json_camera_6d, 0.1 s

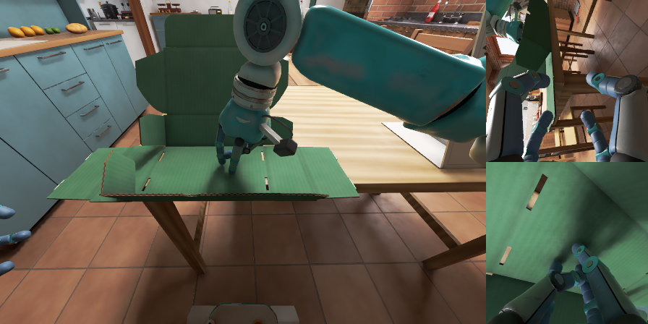R -15 -3 327, -22 69 69, -96 -28 -2, 0, tips 0 20 111, 18 0 131, 0 24 131, -18 0 131. L -352 113 236, 87 -13 47, 24 95 -18, 60, tips 0 39 123, 35 0 122, 0 -35 122, -34 0 122. Base. Head 0 43. Camera 1013, 0 -73 -68
{"right": {"position": [-0.015, -0.003, 0.327], "rotation": [-0.176, 0.671, -0.720, -0.960, -0.277, -0.024], "gripper": 0.000, "thumb": [0.000, 0.020, 0.111], "index": [0.018, 0.000, 0.131], "middle": [0.000, 0.024, 0.131], "ring": [-0.018, 0.000, 0.131]}, "left": {"position": [-0.352, 0.113, 0.236], "rotation": [0.425, -0.268, -0.865, 0.240, 0.954, -0.178], "gripper": 0.060, "thumb": [0.000, 0.039, 0.123], "index": [0.035, 0.000, 0.122], "middle": [0.000, -0.035, 0.122], "ring": [-0.034, 0.000, 0.122]}, "base": [0.000, 0.000, 0.000], "head": [0.001, 0.750]}

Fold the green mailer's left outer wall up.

{"right": {"position": [-0.014, 0.000, 0.330], "rotation": [-0.176, 0.669, -0.722, -0.961, -0.275, -0.020], "gripper": 0.000, "thumb": [0.000, 0.021, 0.110], "index": [0.017, 0.000, 0.130], "middle": [0.000, 0.021, 0.130], "ring": [-0.016, 0.000, 0.131]}, "left": {"position": [-0.318, 0.138, 0.255], "rotation": [0.347, -0.223, -0.911, 0.309, 0.944, -0.113], "gripper": 0.066, "thumb": [0.000, 0.039, 0.123], "index": [0.040, 0.000, 0.124], "middle": [0.000, -0.040, 0.124], "ring": [-0.040, 0.000, 0.123]}, "base": [0.000, 0.000, 0.000], "head": [0.000, 0.749]}
